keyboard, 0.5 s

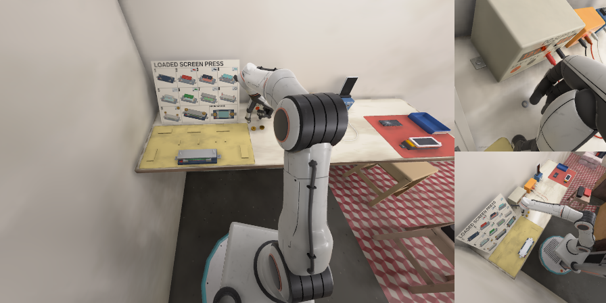R 161 560 690, -14 99 -4, 86 14 50, 38, tips 22 24 173, 22 105 168, 9 62 105, -14 57 94, -31 56 85. Base. Camera 588, 0 78 63, 100 0 0

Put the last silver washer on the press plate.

> d13 r8 w11 i1 l4 x22 thumb 2 12 -11 index 2 -12 -3
